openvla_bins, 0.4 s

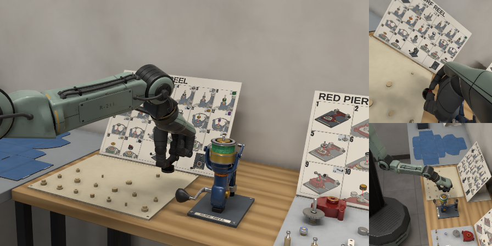R -39 111 1032, -7 96 27, 50 -20 85, 0, tips 22 42 129, 25 68 131, 8 53 78, -13 51 69. Base. Camera 440, 5 -97 -25

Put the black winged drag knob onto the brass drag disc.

158 75 94 128 121 126 0 128 128 128 128 128 128 128 128 128 128 128 128 128 128 128
